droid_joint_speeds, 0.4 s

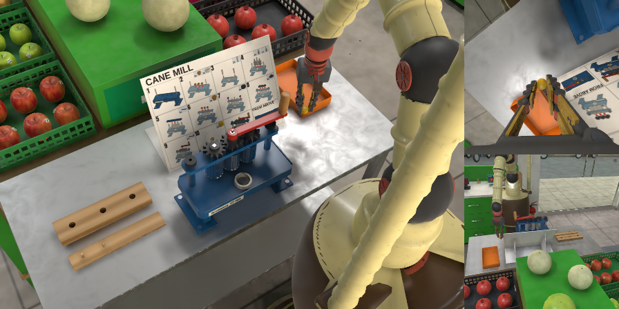R joints 23 25 41 86 0 28 8, 538 -216 118, 0 0 -100, 51 86 0, 22. Torso joints 312. Base. Camera -172 575 1233, 48 -36 -80, -56 -83 3

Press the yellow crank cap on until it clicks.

[-0.25, -0.33, -0.12, 0.17, -0.02, 0.26, 0.08, 1.00, 0.000, 0.000, 0.000, 0.000]
